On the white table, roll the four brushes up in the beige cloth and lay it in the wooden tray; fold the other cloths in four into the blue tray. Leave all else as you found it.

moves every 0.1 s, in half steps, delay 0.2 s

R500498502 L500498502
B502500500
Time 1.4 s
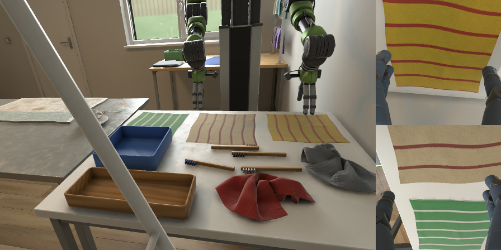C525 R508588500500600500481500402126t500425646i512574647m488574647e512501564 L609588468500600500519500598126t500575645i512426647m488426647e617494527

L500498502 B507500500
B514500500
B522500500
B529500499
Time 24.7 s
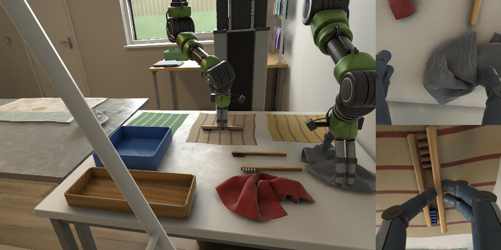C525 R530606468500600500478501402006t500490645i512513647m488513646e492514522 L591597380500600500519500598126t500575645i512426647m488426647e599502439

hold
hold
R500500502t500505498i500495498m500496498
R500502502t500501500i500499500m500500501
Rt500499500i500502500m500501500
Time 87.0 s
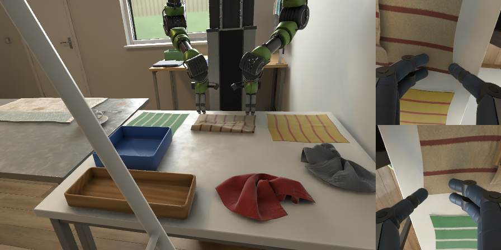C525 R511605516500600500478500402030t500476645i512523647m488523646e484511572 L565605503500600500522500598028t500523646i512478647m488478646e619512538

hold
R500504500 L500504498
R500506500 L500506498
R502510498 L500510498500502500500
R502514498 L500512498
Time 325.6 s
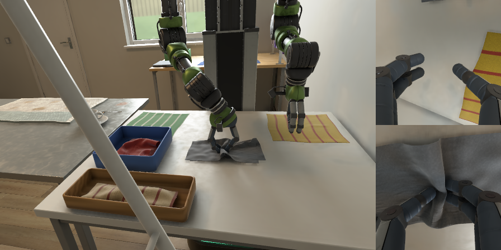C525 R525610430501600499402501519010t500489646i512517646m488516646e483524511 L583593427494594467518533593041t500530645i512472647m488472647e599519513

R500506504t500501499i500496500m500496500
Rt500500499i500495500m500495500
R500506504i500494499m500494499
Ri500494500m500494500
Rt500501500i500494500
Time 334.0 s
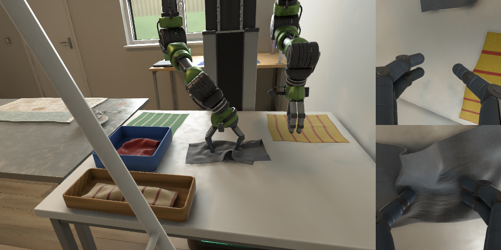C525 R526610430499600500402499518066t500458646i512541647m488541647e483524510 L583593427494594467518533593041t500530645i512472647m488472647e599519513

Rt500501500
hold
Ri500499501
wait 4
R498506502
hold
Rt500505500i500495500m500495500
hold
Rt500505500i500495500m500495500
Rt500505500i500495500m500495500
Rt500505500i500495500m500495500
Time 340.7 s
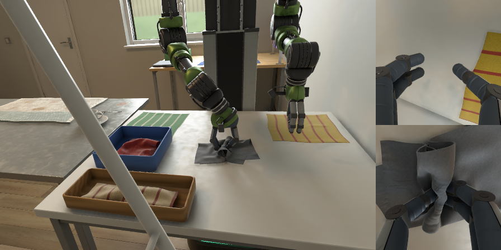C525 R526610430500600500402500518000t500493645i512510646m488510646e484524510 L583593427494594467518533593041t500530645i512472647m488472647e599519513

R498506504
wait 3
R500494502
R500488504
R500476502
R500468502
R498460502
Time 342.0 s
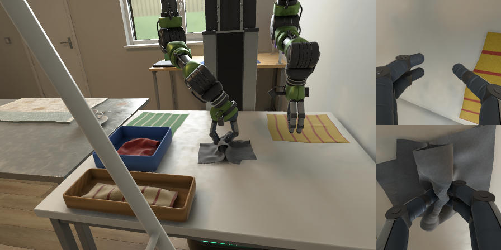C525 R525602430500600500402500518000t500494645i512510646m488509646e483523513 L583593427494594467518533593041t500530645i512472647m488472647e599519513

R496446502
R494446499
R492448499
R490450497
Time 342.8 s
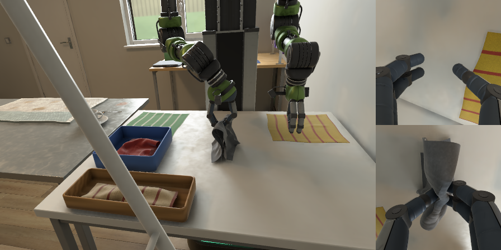C525 R523585429500600500402500519000t500494645i512510646m488509646e482523515 L583593427494594467518533593041t500530645i512472647m488472647e599519513

R492472499
R494482499
hold
hold
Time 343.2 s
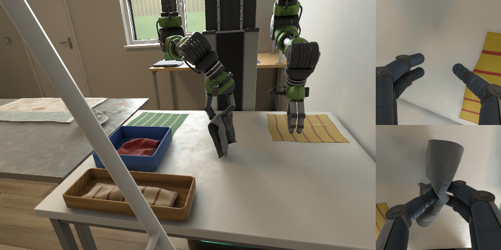C525 R522579429500600500402500519000t500494645i512510646m488509646e482523515 L583593427494594467518533593041t500530645i512472647m488472647e599519513

hold
hold
hold
hold
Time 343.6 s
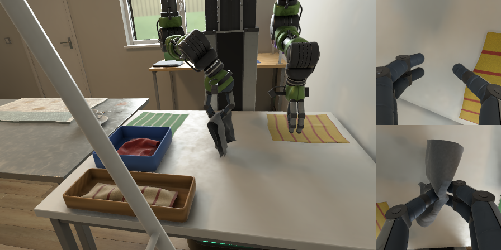C525 R522579429500600500402500519000t500494645i512510646m488509646e482523515 L583593427494594467518533593041t500530645i512472647m488472647e599519513

hold
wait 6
R492500501
R482500502
R472500501
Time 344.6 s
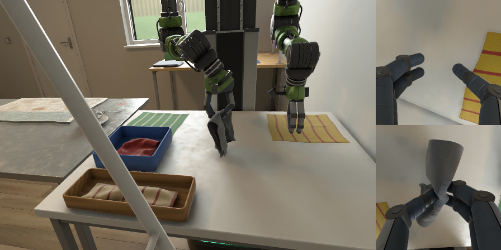C525 R522579429500600500402500519000t500494645i512510646m488509646e482523515 L583593427494594467518533593041t500530645i512472647m488472647e599519513

R468500503
R464500503
R460500502
R456500502
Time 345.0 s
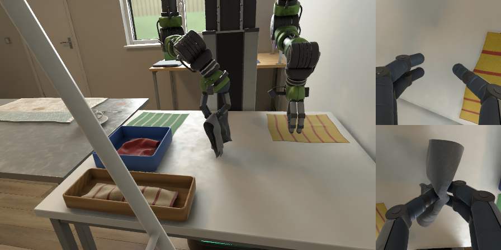C525 R517579429500600500402500519000t500494645i512510646m488509646e483523517 L583593427494594467518533593041t500530645i512472647m488472647e599519513

R454500502
R452500502498500500500
R447500503
R445502505
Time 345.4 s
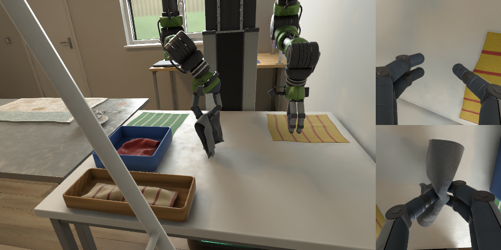C525 R510579429500600500402500519000t500494645i512510646m488509646e484523518 L583593427494594467518533593041t500530645i512472647m488472647e599519513

R443502505
R443502505
R441504507
R439504506
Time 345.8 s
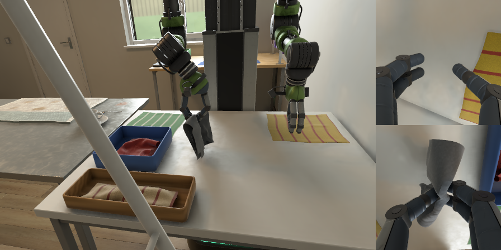C525 R500579429500600500402500519000t500494645i512510646m488509646e486523519 L583593427494594467518533593041t500530645i512472647m488472647e599519513

R439504508
R437504508
R437504510
R437506510
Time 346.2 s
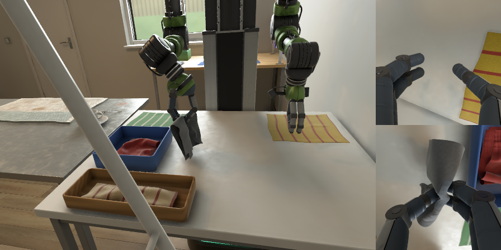C525 R490580430501600500402501519000t500494645i512510646m488509646e488523519 L583593427494594467518533593041t500530645i512472647m488472647e599519513

R437508510
R437510512
R435512512
R437514512
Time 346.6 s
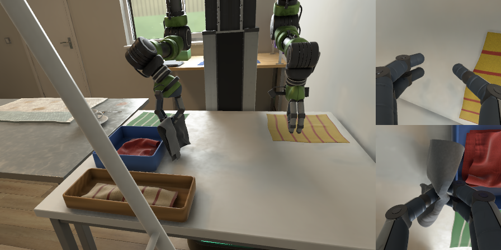C525 R479581432501600500402501519000t500494645i512510646m488509646e489523517 L583593427494594467518533593041t500530645i512472647m488472647e599519513

R437516512
R439518510
R441520511
R443520511
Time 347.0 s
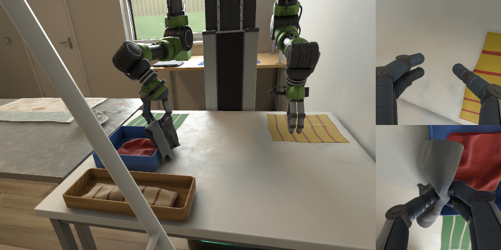C525 R468584434500600500402501519000t500494645i512510646m488509646e490523513 L583593427494594467518533593041t500530645i512472647m488472647e599519513

R445522513
R447524511
R449526511
R453528510
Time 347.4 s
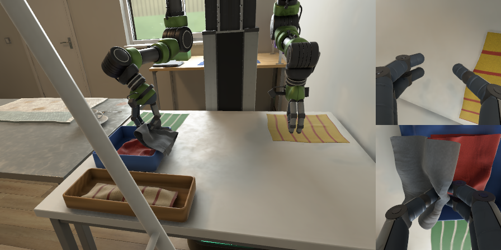C525 R458588435500600500402500519000t500494645i512510646m488509646e488524509 L583593427494594467518533593041t500530645i512472647m488472647e599519513

R457528510
R459526508
R463526509
R465526509
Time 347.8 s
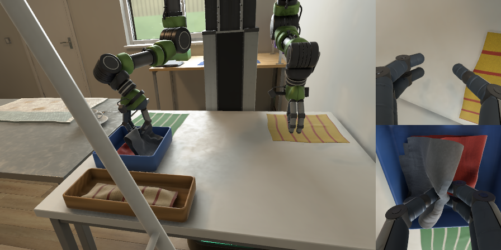C525 R449593437500600500402500519000t500494645i512510646m488509646e486524506 L583593427494594467518533593041t500530645i512472647m488472647e599519513

R467526509
R471526507
R473524506
R477522506
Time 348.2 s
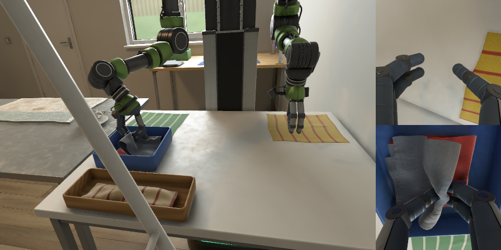C525 R443598438500600500402500519000t500494645i512510646m488509646e483524503 L583593427494594467518533593041t500530645i512472647m488472647e599519513

R481520506
R488514503
R494506501
hold
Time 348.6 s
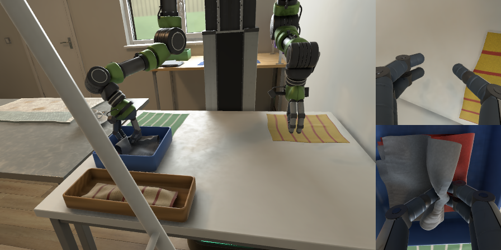C525 R439602439500600500402500519000t500494645i512510646m488509646e481524501 L583593427494594467518533593041t500530645i512472647m488472647e599519513

hold
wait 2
R498496502499498490500
R494496503496498480500
R490494503494500473500
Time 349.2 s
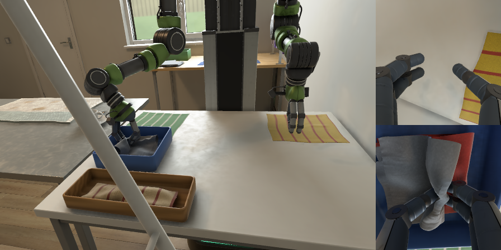C525 R439602439501600500402501519000t500494645i512510646m488509646e481524501 L583593427494594467518533593041t500530645i512472647m488472647e599519513

R491496505494500473500t500523486m500482491
R494496503498500482500t500513492i500490495m500490495
Rt500494498i500505499m500505499
Rt500480501i500515501m500515501
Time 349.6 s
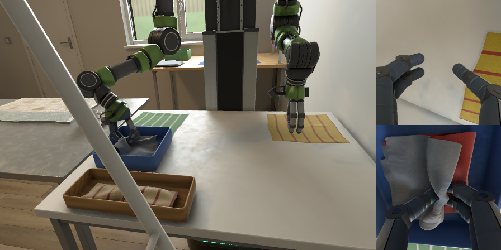C525 R438601439516599497403516518000t500494645i512510646m488509646e475523497 L583593427494594467518533593041t500530645i512472647m488472647e599519513

Rt500478502i500517502m500518502
R502498502m500513501
Rt500493500i500506500m500506500
Rt500499500i500502500
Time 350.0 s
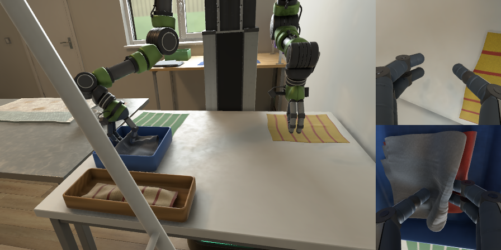C525 R438601439517598497403517518033t500474645i512524647m488525647e474523496 L583593427494594467518533593041t500530645i512472647m488472647e599519513

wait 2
R502496502
hold
R500494502
R498490502
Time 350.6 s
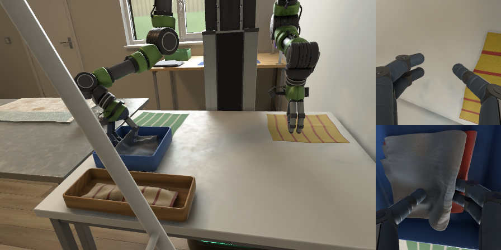C525 R438601439517599497403517518036t500473645i512526647m488526647e475523496 L583593427494594467518533593041t500530645i512472647m488472647e599519513

R494480503
R490470503
R488464503
R490462501500500502500
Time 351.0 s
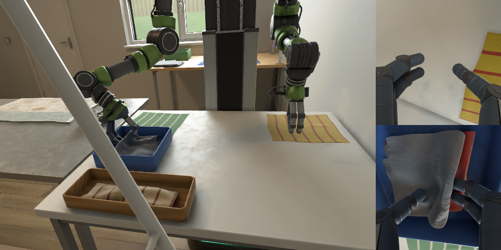C525 R437599440517599497403517518036t500473645i512526647m488526647e475523497 L583593427494594467518533593041t500530645i512472647m488472647e599519513

R496472502500500504500
R500486502
hold
hold
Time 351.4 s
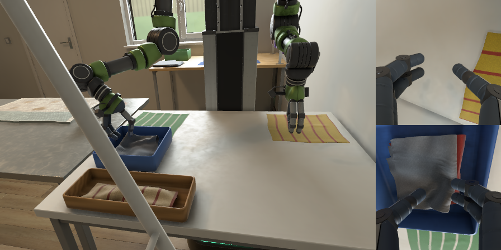C525 R435594440516599497403516518036t500473645i512526647m488526647e475523497 L583593427494594467518533593041t500530645i512472647m488472647e599519513

R506490501499500506500t500498500i500502500m500502500 L506500501
R510480501499498510500 L512502499
R518472502499498516500 L520504498502500498500
R522470502496496520500 L526504496
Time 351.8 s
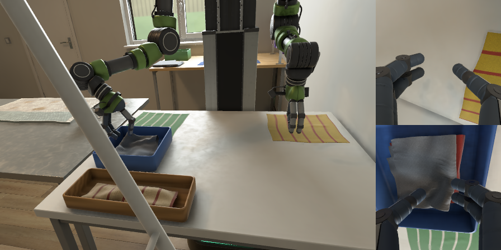C525 R435593440514599497403514518038t500472645i512527647m488527647e477523498 L583593427494594467518533593041t500530645i512472647m488472647e599519513

R530476501496494520500 L530504497504500498500
R534482499496490518500 L532504497
R540490500497482514500 L533506495504500500500
R548494500495476510500 L535506495504500498500
